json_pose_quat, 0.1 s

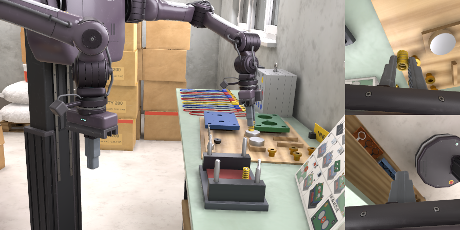R 369 -300 167, 0 0 -100, -100 0 0, 0. L 509 367 137, 18 1 -98, -9 100 0, 18. Base. Camera 919 -878 491, -50 83 -26, 85 52 3
{"right": {"position": [0.369, -0.300, 0.167], "rotation": [0.002, -0.709, 0.705, -0.001], "gripper": 0.000}, "left": {"position": [0.509, 0.367, 0.137], "rotation": [0.089, -0.047, 0.995, 0.002], "gripper": 0.018}, "base": [0.000, 0.000, 0.000]}

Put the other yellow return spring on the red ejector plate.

{"right": {"rotation": [0.001, -0.709, 0.705, -0.001]}, "left": {"position": [0.510, 0.306, 0.145], "rotation": [0.088, 0.009, 0.996, -0.003], "gripper": 0.010}}
